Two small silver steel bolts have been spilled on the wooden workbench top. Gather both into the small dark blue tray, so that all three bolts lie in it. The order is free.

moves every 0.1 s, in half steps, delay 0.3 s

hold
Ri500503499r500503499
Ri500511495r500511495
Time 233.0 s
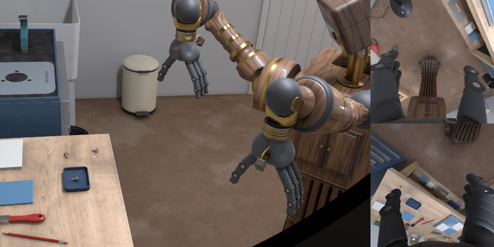C530 R513678618500600500585500447126t500425645i523574647m500574647r477574647e531645698 L559676487500600500415500553126t500576645i523426647m500426647r477426647e624647535

Ri500517491r500517491
Ri500521487r500521487
Ri500516489r500516489
Ri500511492r500511492
Ri500507495r500507495
hold
Rt500501500i500502498m500499500r500502498
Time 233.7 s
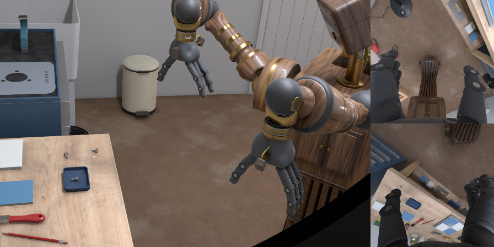C530 R513678618500600500585500447126t500424645i523595635m500574647r477595635e531645698 L559676487500600500415500553126t500576645i523426647m500426647r477426647e624647535

R494504495500504498500t500509500i500501499m500491500r500501499
R483512488501508492500t500512500m500488500
R468520478499512488500t500511500m500489500 L500500500
R455530471498518484500t500509499m500490499
R445536470498524482500t500507499m500489499
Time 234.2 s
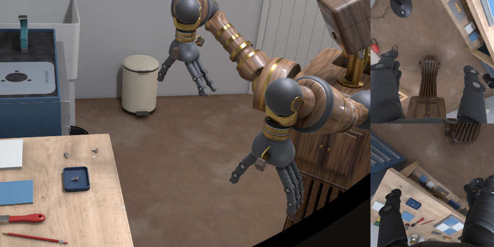C530 R513679617501600500584499446126t500427645i523600631m500571647r477600631e530645697 L560676487500600500415500553126t500576645i523426647m500426647r477426647e624647535

R439542469498528482500t500506500m500489500
R437546473496530483500t500507500m500488499
R436548477496530485500t500507500m500487495
R434550482496530485500t500508500m500488490
R433550488495530487500t500509500m500487486
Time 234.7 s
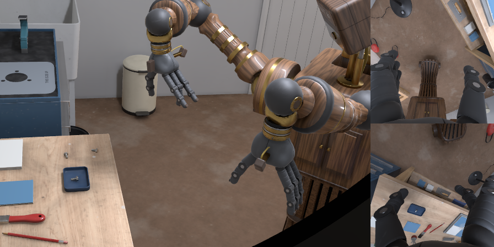C530 R500688610517599497571486431094t500441645i523601631m500552646r477601631e523645689 L559676487500600500415500553126t500576645i523426647m500426647r477426647e624647535

R434552493497532490500t500509498m500489489
R434554498499532492500t500509495m500490494
R433556506499532492500t500510492m500490498
R432558512501534494500t500510489m500494499
R431560518504534496500t500512487m500494499
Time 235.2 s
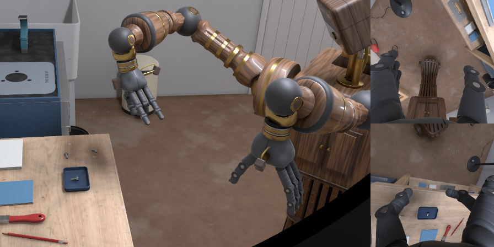C530 R481702605529595487545475414063t500451645i523601631m500531633r477601631e515652682 L559676487500600500415500553126t500576645i523426647m500426647r477426647e624647535

R433562525508532497500t500510491
R436562531510532499500t500508495
R439562537514530502500t500506499
R445560542516526504500t500505500m500499500
R453554541516524504500t500504500
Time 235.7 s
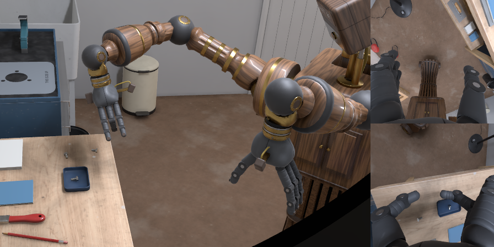C530 R462719609530593480513476404035t500469630i523601631m500521630r477601631e510657676 L559676487500600500415500553126t500576645i523426647m500426647r477426647e624647535

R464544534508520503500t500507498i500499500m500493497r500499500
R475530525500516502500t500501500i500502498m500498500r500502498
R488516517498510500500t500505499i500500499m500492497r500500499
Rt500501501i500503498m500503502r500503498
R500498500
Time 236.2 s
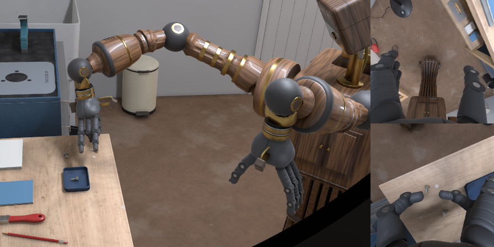C530 R448735619524596485489487401025t500476628i523600631m500519630r477600631e506662670 L559676487500600500415500553126t500576645i523426647m500426647r477426647e624647535

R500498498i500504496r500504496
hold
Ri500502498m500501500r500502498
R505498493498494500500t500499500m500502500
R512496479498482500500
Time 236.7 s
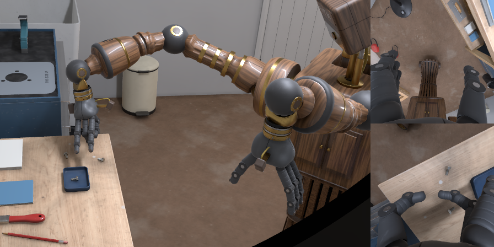C530 R446737621524596483485486402023t500478629i523601631m500519631r477601631e506663671 L559676487500600500415500553126t500576645i523426647m500426647r477426647e624647535

R518496468498472502500
R523500460496468502500
R525512459496466500500
R522528462496466500500
R515538472496476500500
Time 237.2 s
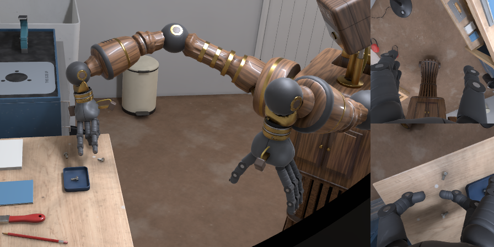C530 R448737617525596485497485401025t500478629i523602629m500521631r477602629e506661668 L559676487500600500415500553126t500576645i523426647m500426647r477426647e624647535

R508540483
R505532494
R502522500
R500512500
R500504500
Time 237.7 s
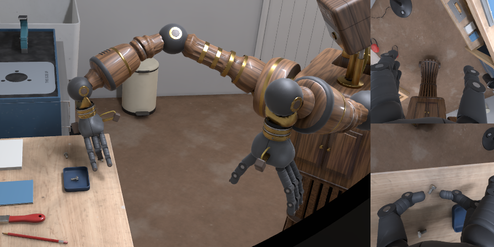C530 R453745608529595488521482404026t500478629i523602629m500521631r477602629e504658657 L559676487500600500415500553126t500576645i523426647m500426647r477426647e624647535

Rt500499501
R500504500
Rt500500502m500499500
Rt500504502m500495500
Rt500504501
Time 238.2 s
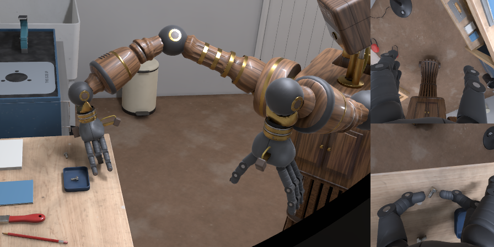C530 R454748608529595488520482404025t500478628i523602629m500521631r477602629e504659657 L560676487500600500415500553126t500576645i523426647m500426647r477426647e624647535

Rm500495500
Rt500503501m500495500
Rt500502501m500495500
Rt500502501m500495500
Rt500503501m500495500
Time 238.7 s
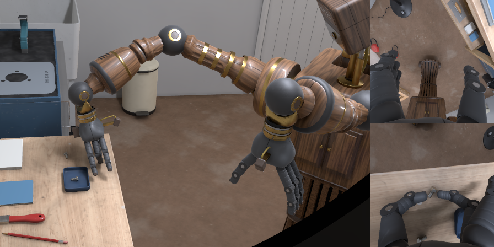C530 R454748608529595488520482404016t500482628i523602629m500516631r477602629e504659657 L560676487500600500415500553126t500576645i523426647m500426647r477426647e624647535

Rt500503501m500495500
Rt500504501m500494500
Rt500504500m500495499
Rt500504500
Rt500500499i500499501m500497498r500499501
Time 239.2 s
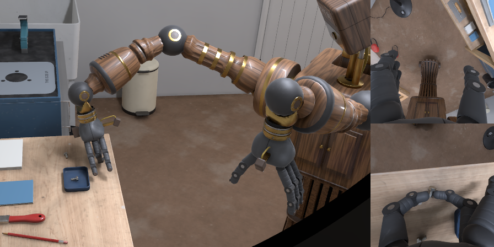C530 R454748608529595488520482404005t500486629i523602629m500509631r477602629e504659657 L560676487500600500415500553126t500576645i523426647m500426647r477426647e624647535

Rt500501498i500495504m500494496r500495504
Ri500494505r500494505
R500496500t500503499i500494505m500494497r500494505
R500488502t500503499i500494505r500494505
R500476502t500503499i500493505m500496498r500493505
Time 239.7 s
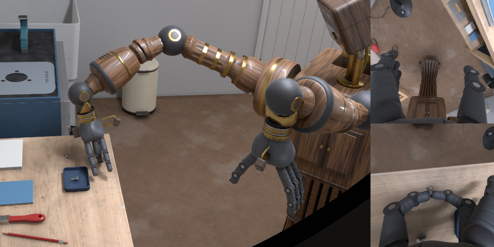C530 R454748608529595488520482404001t500487628i523600631m500506630r477600631e504659657 L559676487500600500415500553126t500576645i523426647m500426647r477426647e624647535

R502468500t500502499i500493505m500497499r500493505
R502466500i500496503r500496503
R500470500
R500480500
Ri500501499r500501499
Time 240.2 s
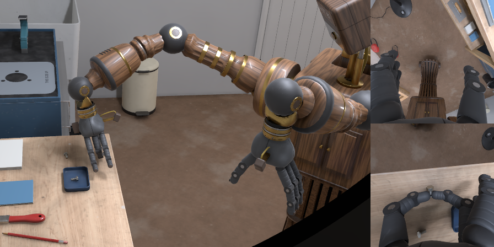C530 R454743608529595488520482404001t500487629i523591638m500506631r477591638e505658658 L559676487500600500415500553126t500576645i523426647m500426647r477426647e624647535

hold
hold
R495492487500506502500
R491484471502512502500
R487482454502518504500
R483484442501524506500
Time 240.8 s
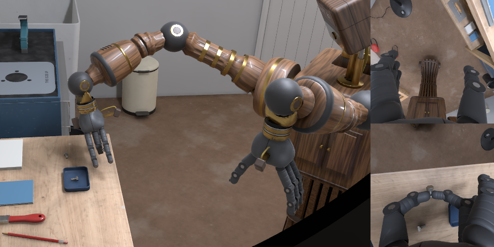C530 R454739608529595488520482404001t500487629i523591638m500506631r477591638e505657659 L559676487500600500415500553126t500576645i523426647m500426647r477426647e624647535

R479488435503528506500
R478492431503530506500
R478498429501530508500
R480504431501530508500
R481512435501528506500i500499500r500499500
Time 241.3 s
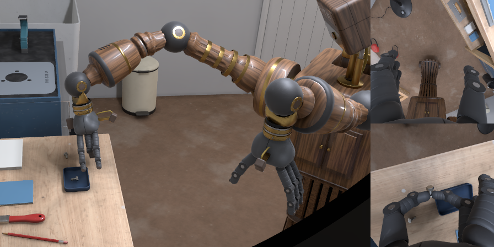C530 R449735595522596485502485401001t500487629i523591638m500506631r477591638e506652646 L559676487500600500415500553126t500576645i523426647m500426647r477426647e624647535

R482520444501526506500t500503499i500498501m500496498r500498501
R487528458501518506500i500497502m500495497r500497502
R491530473500510504500i500497502m500496498r500497502
R495524487
R498516498i500500501m500497498r500500501
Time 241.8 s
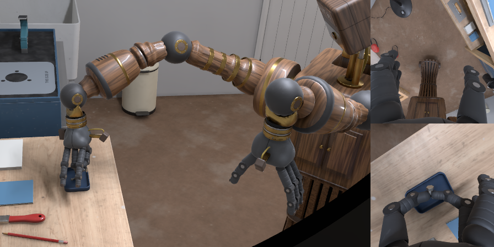C530 R443738576512598483476486404001t500487629i523590639m500506631r477590639e507654627 L559676487500600500415500553126t500576645i523426647m500426647r477426647e624647535

R500508500i500502499r500502499
hold
Ri500506496r500506496
hold
hold
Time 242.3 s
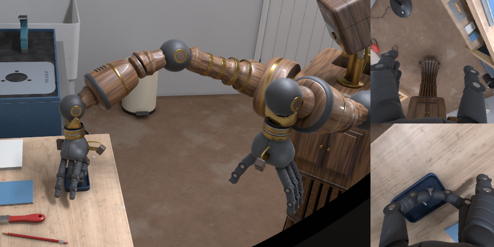C530 R442744572509598483472486405001t500487629i523590640m500506631r477590640e506658623 L559676487500600500415500553126t500576645i523426647m500426647r477426647e624647535

hold
hold
hold
hold
R502506504t500501499i500501499m500498499r500501499
R503512506t500499500i500500501m500499500r500500501
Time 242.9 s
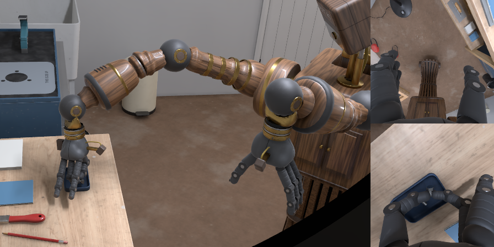C530 R442744572509598483472486405001t500487629i523594637m500506631r477594637e506658623 L559676487500600500415500553126t500576645i523426647m500426647r477426647e624647535

R501508506t500498500i500501500m500502500r500501500
R500502502500502500500t500497500i500501499m500503500r500501499
Rt500496500i500504497m500508500r500504497
Rt500498500i500506495r500506495
Ri500507494r500507494
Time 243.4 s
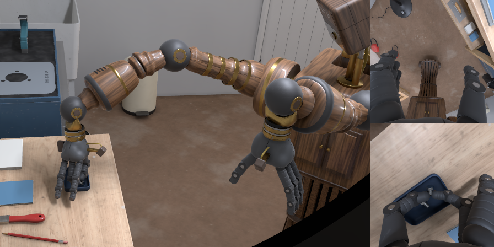C530 R442746573509598483472486405003t500486629i523593637m500507631r477593637e506658624 L559676487500600500415500553126t500576645i523426647m500426647r477426647e624647535

Ri500506495r500506495
R500496502t500498500m500503500
R499480506t500494500m500506499
R494462513500502500500i500501499r500501499
R486452533502510502500t500496500m500504500
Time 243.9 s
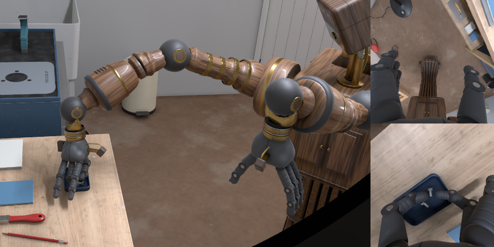C530 R442746573509598483471486405012t500484629i523601631m500514631r477601631e506658624 L559676487500600500415500553126t500576645i523426647m500426647r477426647e624647535

R478454554504522504500
R472466569503528506500
R467480577505532507500
R465492579507534507500
R465500579507534509500
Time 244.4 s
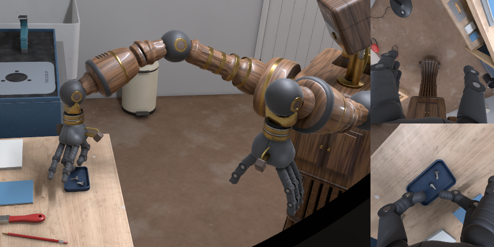C530 R438736582505598483461486409023t500479629i523602629m500520631r477602629e506653631 L560676487500600500415500553126t500576645i523426647m500426647r477426647e624647535

R470506571505530509500
R475510564503526506500
R478512550504522504500
R484512534504516502500
R492508517
